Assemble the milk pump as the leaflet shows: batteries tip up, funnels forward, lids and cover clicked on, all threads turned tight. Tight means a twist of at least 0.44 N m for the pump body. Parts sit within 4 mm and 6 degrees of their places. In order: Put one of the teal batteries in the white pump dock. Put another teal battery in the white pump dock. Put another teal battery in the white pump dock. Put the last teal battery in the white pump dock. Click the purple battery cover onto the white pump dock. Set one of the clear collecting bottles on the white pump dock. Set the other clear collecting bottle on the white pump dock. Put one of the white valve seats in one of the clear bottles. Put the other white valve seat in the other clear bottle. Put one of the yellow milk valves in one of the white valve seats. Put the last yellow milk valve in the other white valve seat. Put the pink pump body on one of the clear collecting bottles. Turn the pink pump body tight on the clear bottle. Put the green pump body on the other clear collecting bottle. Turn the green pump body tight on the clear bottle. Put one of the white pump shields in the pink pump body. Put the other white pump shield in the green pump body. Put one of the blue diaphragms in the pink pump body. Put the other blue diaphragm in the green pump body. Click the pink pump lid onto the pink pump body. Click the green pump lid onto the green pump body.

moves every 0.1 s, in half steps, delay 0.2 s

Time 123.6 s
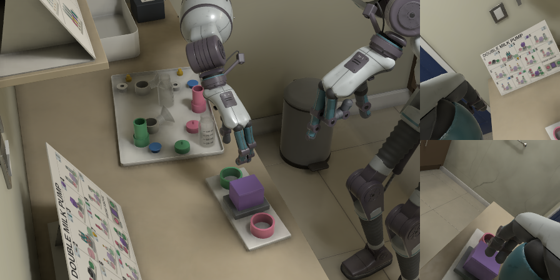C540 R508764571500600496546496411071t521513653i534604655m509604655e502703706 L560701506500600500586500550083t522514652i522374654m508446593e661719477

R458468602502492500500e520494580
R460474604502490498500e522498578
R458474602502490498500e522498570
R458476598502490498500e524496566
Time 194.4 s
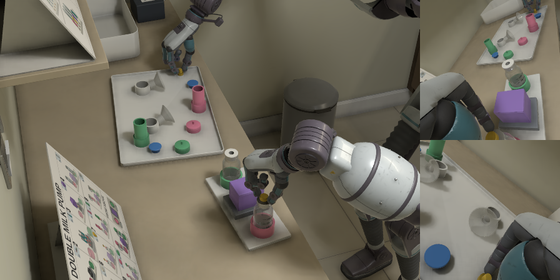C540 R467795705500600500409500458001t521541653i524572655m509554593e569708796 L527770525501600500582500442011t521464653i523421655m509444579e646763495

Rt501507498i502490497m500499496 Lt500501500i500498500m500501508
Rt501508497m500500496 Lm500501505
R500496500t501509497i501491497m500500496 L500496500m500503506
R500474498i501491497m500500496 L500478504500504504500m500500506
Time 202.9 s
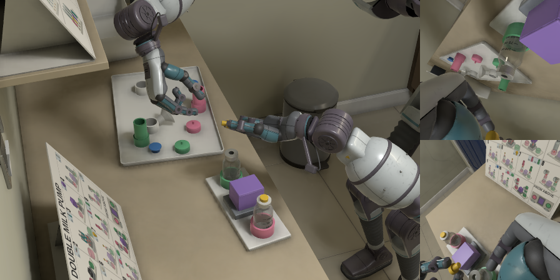C540 R484740584576565500460546421011t521536653i523580655m509554593e503699712 L509750567401485497511446417006t522460652i524424655m509445579e655798524

R504520600476472534500e536520610 L498500500544496454500
R504524602478470532500e538522600 L498504502544494452500
R504518602478468534500e544516598 L496500502542488452500
R504526602482468534500e546516592 L496504502542484452500
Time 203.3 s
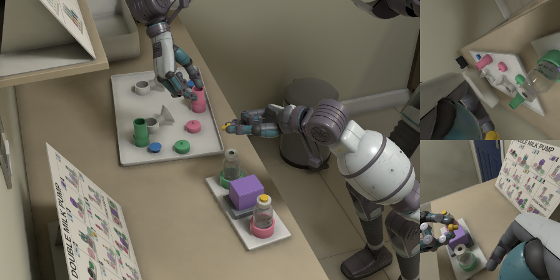C540 R484745606556583499469520407011t521536653i523580655m509554593e511703736 L509752567402521497498475403006t522460652i524424655m509445579e645795524

R504524600484466532500e550512588 L494502502540482454500
R506524600488464532500 L494504502538478454500
R504524600490464534500 L494502500536474452500
R504528600492464534500 L496506502534472452500
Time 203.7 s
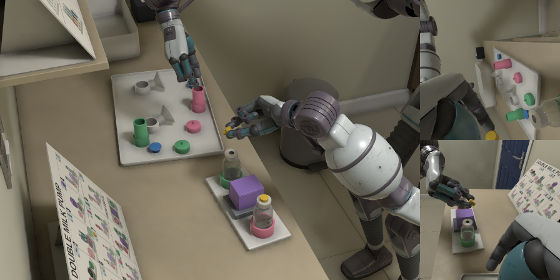C540 R484751628533594498490501400011t521536653i523580655m509554593e522706756 L509754568416555498506505400006t522460652i524424655m509445579e635793525

R506530596494466532500 L494506502530470454500
R506530586496470528500 L492506502526466452500
R502534562498478520500 L492506502524464452500e452482512
R500536536500486510500 L492508502520462452500e452482514
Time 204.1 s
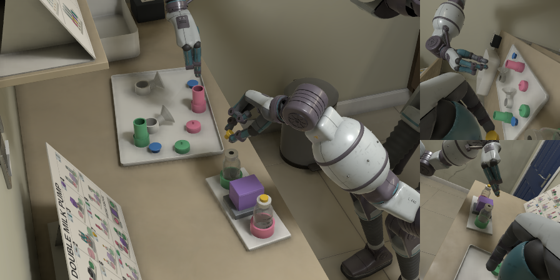C540 R484758649508600497516496401011t521536653i523580655m509554593e535707771 L509757568442581499533522408006t522460652i524424655m509445579e625789527

R500524514500494504500 L492512500516460452500
L490512500514458454500
L492514502510462458500
L494518502506466462500
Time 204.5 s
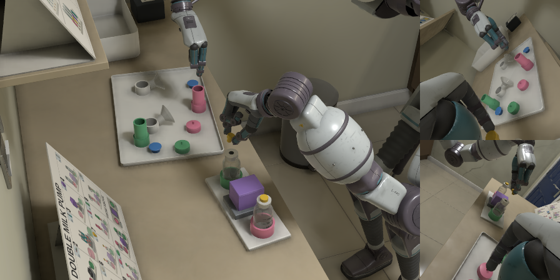C540 R483763656500600497525497403011t521536653i523580655m509554593e538708774 L509760568475597499565516425006t522460652i524424655m509445579e615785529

R500500500 L496524500502476474500
L498530502500488486500
L500522500
hold
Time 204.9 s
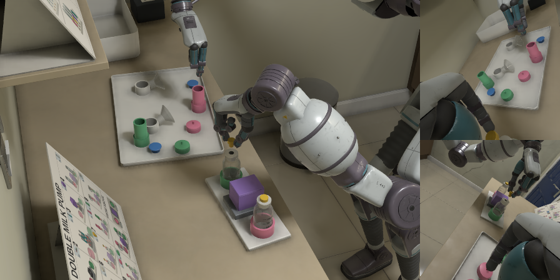C540 R484763656501600497525497403011t521536653i523580655m509554593e538708774 L509765569499600500581501442006t522460652i524424655m509445579e610783531

hold
hold
hold
Rt500494501i500508501m499500505
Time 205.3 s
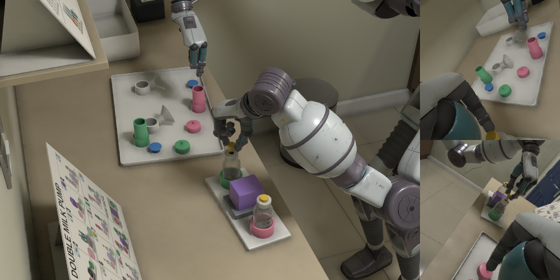C540 R484763656501600497525497403011t521536653i523580655m509554593e538708774 L509766569500600500582500442006t522460652i524424655m509445579e611783531

Rt499480503i501521503m498507527
Rt500464502i504535502m497534553
Rt501462499i509538498m500563554
Rt501469496i506527496m502566532
Ri506514496m502541508
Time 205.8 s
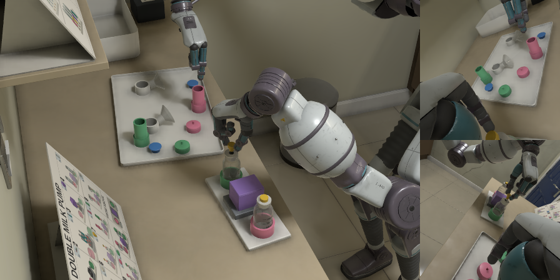C540 R484763656501600497525497403060t521510656i526609658m507571635e538708774 L509766569500600500582500442006t522460652i524424655m509445579e611783531

Rm502520500
hold
Rt500501500i501496501m500497500
Rt500505501i501492501m500490500 L500504500500500498500
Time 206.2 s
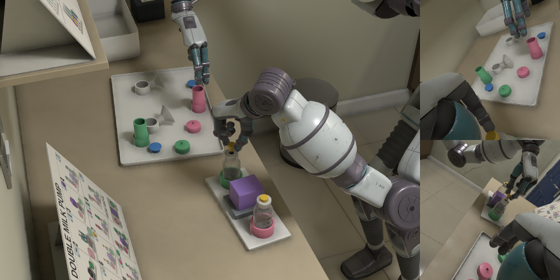C540 R484763656501600497525497403119t522487652i533629654m509628655e538708774 L509766569500600500582500442006t522460652i524424655m509445579e611783531

Rt500508501i500489501m500489500 L498508500498500496500
Rt500510501i500489500m500490500 L498510500
Rt500510500i500490500m500490500 L500508502
Rt499511500i500490500m500489500 L500510500
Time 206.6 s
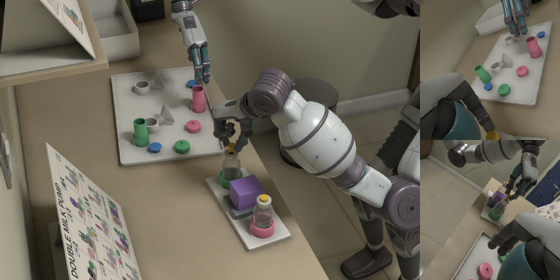C540 R484763656501600497525497403105t522493653i534619655m509619655e538708774 L509767569502600499582498442006t522460652i524424655m509445579e611783531

Rt499511500i500490500m500489500 L500510500
Rt500511500i500489500m500489500 L500510500
Rt500511500i500489500m500489500 L500508500
Rt500510500i500495500m500495500
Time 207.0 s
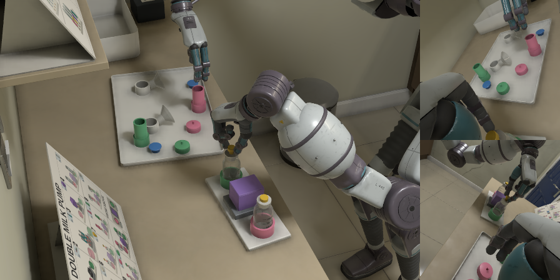C540 R484763656501600497525497403078t521507653i533606655m509605655e538708774 L509769569502600499582498442006t522460652i524424655m509445579e612784531

Rt500509500i500495500m500495500 L500502500
Rt500499500i500499500m500498500
Rt500502500i500496500m500495499
Rt500501500i500498500m500499500
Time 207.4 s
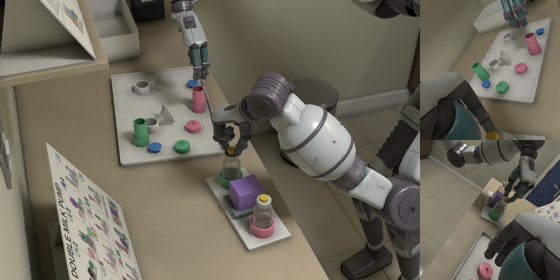C540 R484763656501600497525497403058t521519653i533597655m509597655e538708774 L509770569502600499582498442006t522460652i524424655m509445579e612784531

Rt500501500i500499500
Rt500504500i500498500m500499500 Lt501495499i501506498
Rt500503500i500499500m500501500 Lt500498500i500502500
Rt500503500i500498500m500499500 Lt500501500i500499500
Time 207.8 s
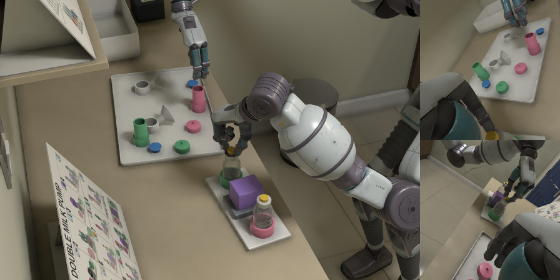C540 R484763656501600497525497403056t521519653i533595655m509595655e538708774 L509770569502600499582498442006t522460652i524424654m509445579e612784531

Rt500501500i500501500m500501500
Lt500501500i500499500
Ri500501500 Lt500501500i500499500
Lt500503500i499497500
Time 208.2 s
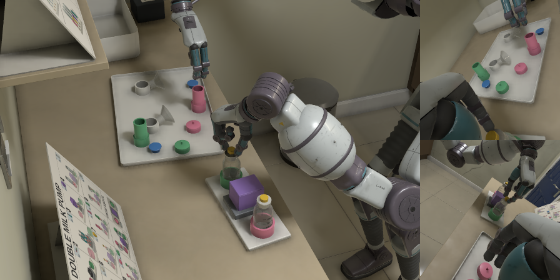C540 R484763656501600497525497403053t521521653i533595655m509595654e538708774 L509770569502600499582498442008t522462653i524422655m509445579e612784531

hold
Li499497500m500501503
Lt500502500i500498500m500500507
R500504500 L500498500i500498500m500499509
R500522500 L500486500t500502501m500500507
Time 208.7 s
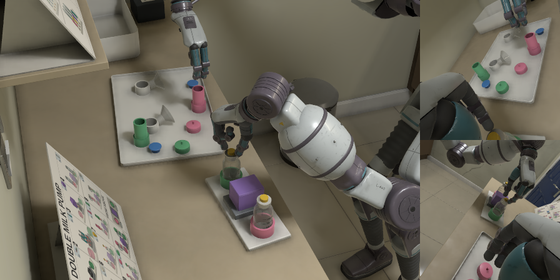C540 R484763656501600497525497403053t521521653i533595655m509595654e538708774 L509770569502600499582498442012t522465653i523419655m509445580e612784531

R502542500 L500474500m500499504
R502562500 L500466500m500500503
R500576500 L500466500m500500503
R500582500e492512490 L500478500
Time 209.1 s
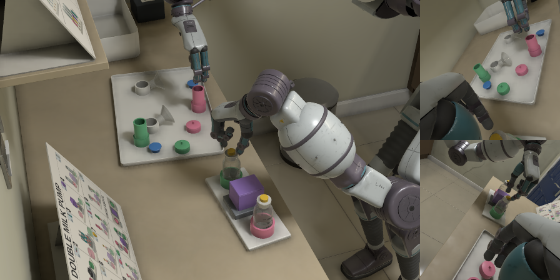C540 R484769656501600497525497403053t521521653i533595655m509595654e537709773 L509767569502600499582498442016t521467653i523417655m509445589e610782530

R500578500e494508494 Lm500500502
R500556500 Lm500501502
R502534500
R500512498
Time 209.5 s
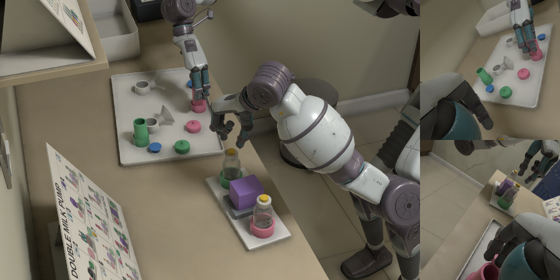C540 R484787656501600497525497403053t521521653i533595655m509595654e536712772 L509763569502600499582498442016t521467654i523417655m509445592e608781530

R500504500
hold
hold
Li500499500
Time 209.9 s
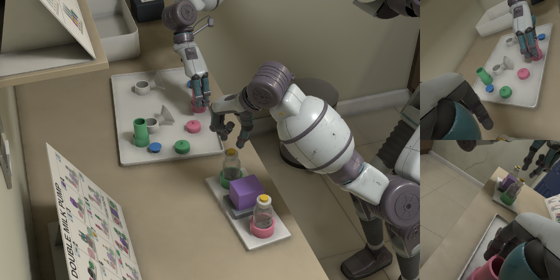C540 R484789656501600497525497403053t521521653i533595655m509595654e536712772 L509763569502600499582498442015t521467654i523417655m509446593e608781530

Lt500505501i500493502m499500505
Lt500519502i501480503m499498523
Lt500535501i505466501m497465552
Lt500537498i509464497m499437554
Lt500529496i509474496m501436534
Lm503455510
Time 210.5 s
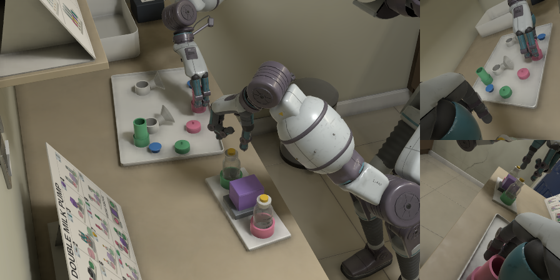C540 R484789656501600497525497403053t521521653i533595655m509595654e536712772 L509763569502600499582498442062t521492656i526389658m506431634e608781530

Lm502478500
hold
Lt500496501m501499500
Rt500504500i500496500m500496500 Lt500492501i500503501m500506500
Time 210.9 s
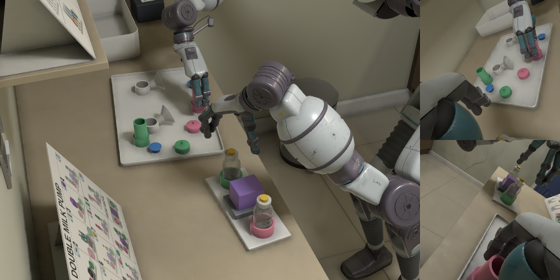C540 R484789656501600497525497403053t521521653i533595655m509595654e536712772 L509763569502600499582498442119t521514652i533370654m509371655e608781530

Rt500508500i500492500m500493500 Lt500490501i500507501m500509500
Rt500510500i500490500m500490500 Lt500489501i500510501m500511500
Rt500511500i500489500m500489500 Lt500490500i501510500m500511500
Rt500503499i500498499m500498499 Lt500489500i501510499m500511500
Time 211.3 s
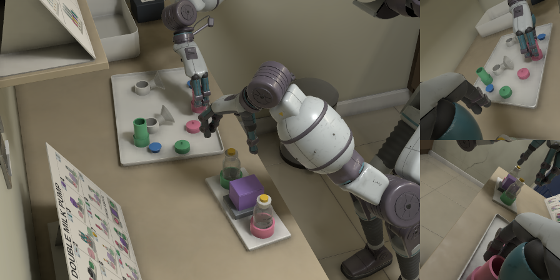C540 R484789656501600497525497403043t521526653i533589655m509590655e536712772 L509763569502600499582498442107t521504653i533376655m509377654e608781530

Rt501512497i499494498m500495498 Lt500490500i500510500m500511500
Rt502522493i499489497m500492496 Lt500490500i500510500m500511500
Rt503527492i498486497m499488496 Lt500491500i500510500m500511500
Lt500497500i500509500m500505500
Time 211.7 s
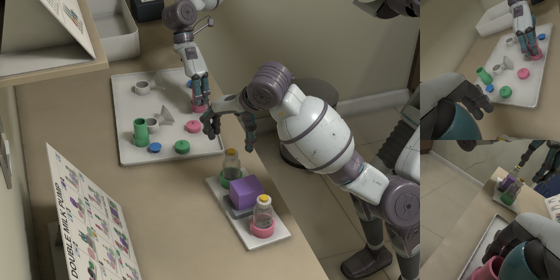C540 R484789656501600497525497403030t521533653i533584654m509584654e536712772 L509763569502600499582498442081t521492653i534389655m509391654e608781530

Rt502518495i498488497m499491497 Lt500498500i500504500m500503500
Rt501516496i499489497m500492498 Lt500501500i500500499
Lt500493499i500503499m500505499
Lt500500499i500502500m500501500
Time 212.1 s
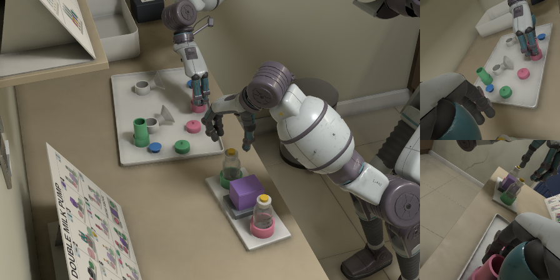C540 R484789656501600497525497403028t522535652i533584654m508583653e536712772 L509763569502600499582498442066t521486654i534399655m509399654e608781530

Lt500498500m500501500
R500484500 L502488494502498500500t500501501m500498501
R502458498 L504470486506494502500m500499500e502488488
R508438476500498500500 L514468456518486504500e532488462
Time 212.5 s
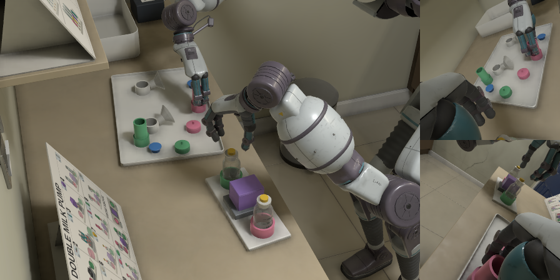C540 R484789656501600497525497403029t522534653i534583654m509582654e536712772 L509763569502600499582498442062t521484653i534400654m509401654e608780530

R518430446500494500500 L528484420532476504500e566512458
R526436418502494500500 L536504394542470502500t500500499
R528446404502494500500 L536512388546468500500
R530460402500492498500 L536518392544468498500
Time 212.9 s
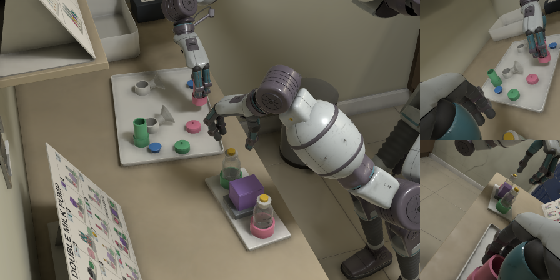C540 R486776649500600497528497404029t522534653i534583654m509582654e532710768 L512757558498599516589509454063t521483654i534400655m509400654e619782523

R530464402500492500500e450496436 L536520396544468496500
R532466400500492500500e450492432 L536522396544470492500
R534466398498492500500e452496426 L536524394544472490500
R534466396498492500500e454496422 L534528396546472488500
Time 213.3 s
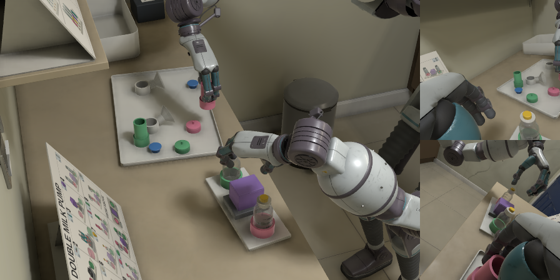C540 R493767627501600498533498406029t522534653i534583654m509582654e521709754 L520760536493588547597518482062t521483653i534400655m509400654e634791523

R532468398500492500500e454494414 L534532400546474486500
R532468400500492500500e456490410 L532546410544478484500
R532468398498492500500e462488412 L528558424540480484500
R532466398498492500500e466488410 L520560458532486488500
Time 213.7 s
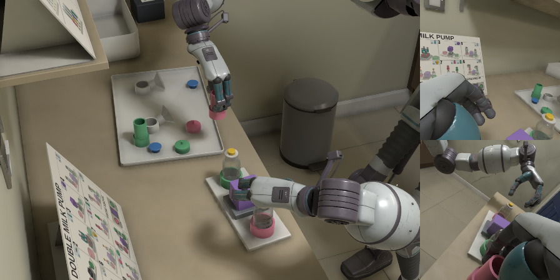C540 R501760605501600498539498408029t522534653i534583654m509582654e511708736 L527766514488568572599511507063t521483653i534400655m509400654e642794523

R532466400500492500500e468486402 L508548496518492494500
R532468400500494500500e472486400 L500534514506496496500
R532466400498494500500e478484402 L498512510
R532464400498492500500t501519495m500492497e484484402
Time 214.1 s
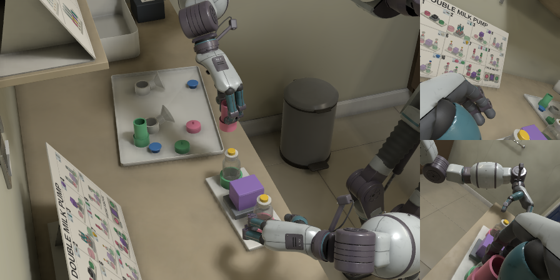C540 R508752582502600498544498410029t522534653i534583654m509582654e504705714 L531777508485553584599501517063t521483653i534400655m509400654e646799527

R534466398498492500500t501517495e488484400
R534468396498492502500e492482396
R532472398500492502500t501519495e498484394
R532468398500492500500t501522494i498488497m500490496e504482394
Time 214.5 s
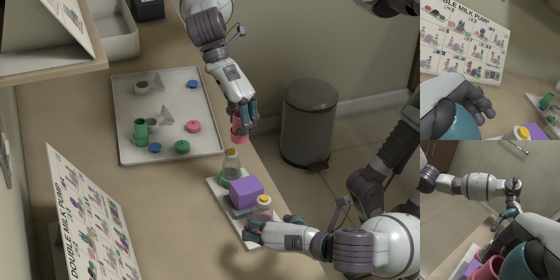C540 R515745560502600498549497413028t522534653i534583654m509582654e501701692 L531777509485553583599500517063t521483653i534400655m509400654e646799527

R534474398498492500500t501519495i498489497m500492497e508486394
R534496400498492500500t501521494i498488497m500490496e512498396
R530518402498494502500t502524493i498486497m499489496e516508402
R522544426498496502500t502526492i498486496e514520428
